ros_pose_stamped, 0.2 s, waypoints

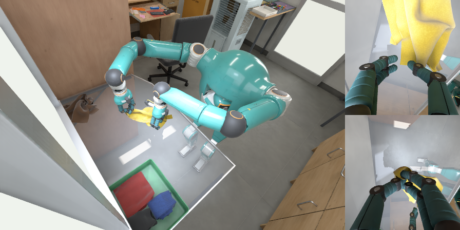R 531 -272 887, -17 4 -98, -98 -7 17, 0, tips 0 0 143, 12 4 146, -12 -6 144. L 456 -118 872, -1 0 -100, -96 -26 1, 20, tips 0 19 145, 12 -18 146, -12 -18 146. Base. Camera 814 228 1574, -50 -38 -78, -71 69 12
right_pose: {position: {x: 0.5309, y: -0.2715, z: 0.8867}, orientation: {x: 0.727, y: -0.681, z: -0.076, w: 0.045}}
right_gripper: {position: 0.0000}
right_thumb: {thumb_x: 0.0000, thumb_y: 0.0001, thumb_z: 0.1434}
right_index: {index_x: 0.0115, index_y: 0.0038, index_z: 0.1462}
right_middle: {middle_x: -0.0115, middle_y: -0.0059, middle_z: 0.1435}
left_pose: {position: {x: 0.4563, y: -0.1184, z: 0.8716}, orientation: {x: 0.795, y: -0.607, z: -0.002, w: 0.004}}
left_gripper: {position: 0.0204}
left_thumb: {thumb_x: 0.0000, thumb_y: 0.0192, thumb_z: 0.1453}
left_index: {index_x: 0.0115, index_y: -0.0182, index_z: 0.1462}
left_middle: {middle_x: -0.0115, middle_y: -0.0185, middle_z: 0.1463}
base: {forward: 0.0000, left: 0.0000, turn_left: 0.000}

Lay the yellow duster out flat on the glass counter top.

right_thumb: {thumb_x: 0.0000, thumb_y: 0.0188, thumb_z: 0.1314}
right_index: {index_x: 0.0115, index_y: -0.0142, index_z: 0.1374}
right_middle: {middle_x: -0.0115, middle_y: -0.0162, middle_z: 0.1374}
left_pose: {position: {x: 0.4553, y: -0.1184, z: 0.8616}, orientation: {x: 0.795, y: -0.607, z: -0.002, w: 0.004}}
left_gripper: {position: 0.0207}
left_thumb: {thumb_x: 0.0000, thumb_y: 0.0200, thumb_z: 0.1450}
left_index: {index_x: 0.0115, index_y: -0.0189, index_z: 0.1462}
base: {forward: 0.0000, left: 0.0001, turn_left: 0.000}
